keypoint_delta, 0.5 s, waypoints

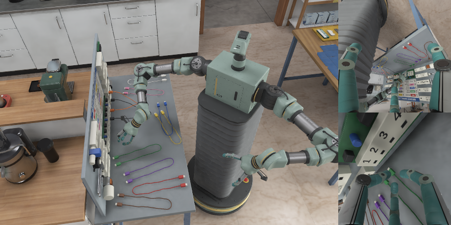R -344 1395 1029, -62 75 -23, 70 66 28, 24, tips 0 -18 147, 18 11 147, -18 10 146. L 284 1206 710, -41 85 34, -23 27 -94, 142, tips 0 82 147, 71 -41 147, -71 -41 147. Base. Camera 1491, -3 74 67, 100 4 0

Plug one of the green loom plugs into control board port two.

R489547458494487494490491492t500500500i500500500m500500500 L500500500
